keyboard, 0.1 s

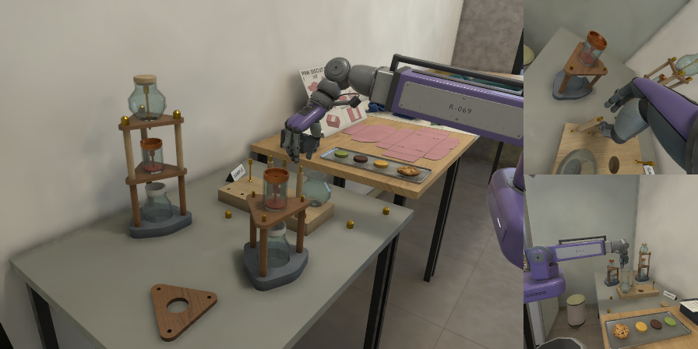R 112 366 973, 0 100 0, -88 0 -48, 27, tips 15 26 122, 24 69 123, 6 68 123, -8 31 79, -18 32 70. Base. Camera 587, 1 40 92, 100 -2 0

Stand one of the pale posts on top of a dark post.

> f4
